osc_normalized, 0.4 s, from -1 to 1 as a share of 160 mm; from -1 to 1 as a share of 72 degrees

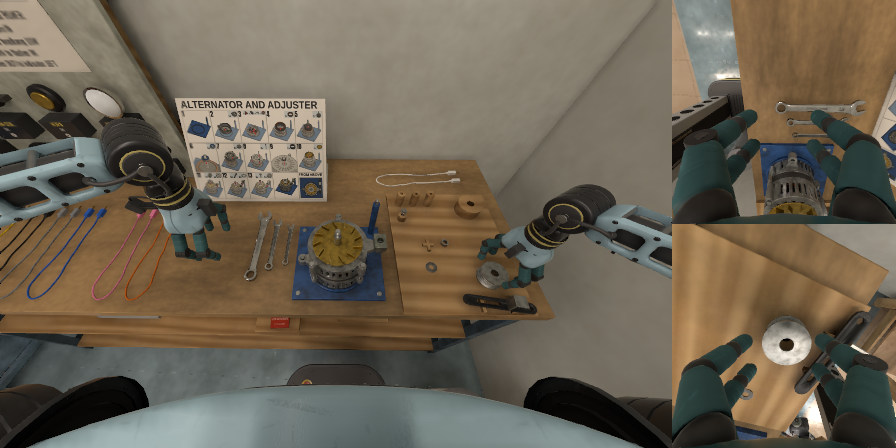R 368 -397 60, 0 0 -100, -93 -37 0, 64, tips 19 -40 131, 19 40 131, -19 40 131, -19 -40 131. L 379 258 164, 1 0 -100, 100 0 1, 55, tips 19 35 132, 19 -36 131, -19 -35 131, -19 35 131. Base. Head 0 54. Camera 125 0 578, 58 0 -81, 0 -100 0

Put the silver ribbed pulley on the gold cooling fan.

[-0.003, -0.006, -0.038, 0.000, 0.000, 0.000, -0.16, 0.000, 0.000, 0.000, 0.000, 0.000, 0.000, 0.000, 0.000, 0.000, 0.000, 0.000, 0.000, 0.000, 0.000, 0.000, 0.000, 0.000, 0.000, 0.02, 0.000, 0.000, 0.000, 0.000, 0.000, 0.000, 0.000, 0.000, 0.000, 0.000, 0.000, 0.000, 0.000, 0.000, 0.000, 0.000, 0.000]
